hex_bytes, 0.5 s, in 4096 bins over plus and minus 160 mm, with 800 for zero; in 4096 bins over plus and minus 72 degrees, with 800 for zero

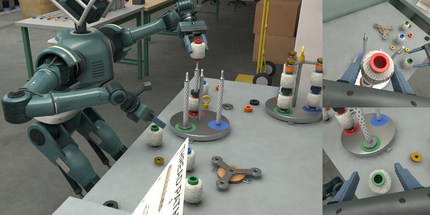R -18 593 1192, 62 67 41, 56 0 -83, 76. L 147 388 1411, 24 67 -70, -95 0 -33, 57. Base. Camera 698, 0 41 91, 100 0 0

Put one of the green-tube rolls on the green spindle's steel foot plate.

5E87FB9D8803814803AB15CB7FCA0B8067FA80691A800800800
